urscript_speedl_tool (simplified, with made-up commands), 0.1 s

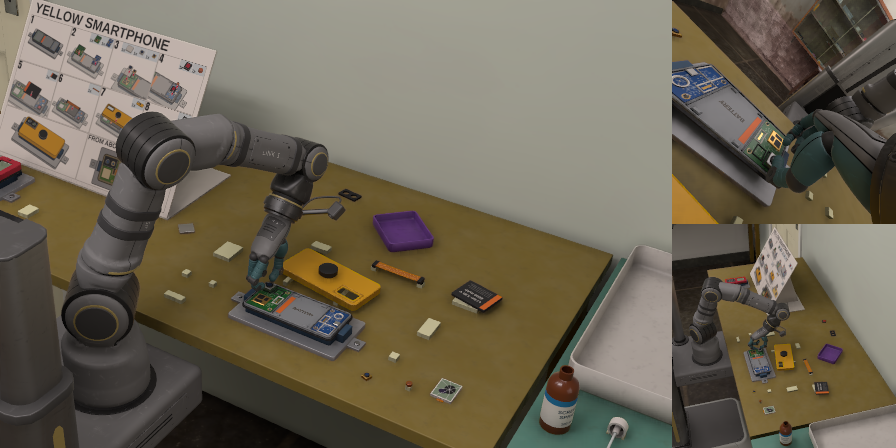R -62 953 1316, -4 100 -6, -54 -7 -84, 9, tips 14 24 91, 14 55 92, 5 36 62. Base. Camera 991, 3 53 85, 100 -6 0

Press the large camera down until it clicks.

speedl(in_tool([0.001, 0.009, 0.014, -0.06, 0.01, 0.00]), a=5)
rq_move(225)
set_thumb([0.000, 0.000, 0.000])
set_index([0.000, 0.000, 0.000])
set_middle([0.000, 0.000, 0.000])
set_base([0.000, 0.000, 0.00])
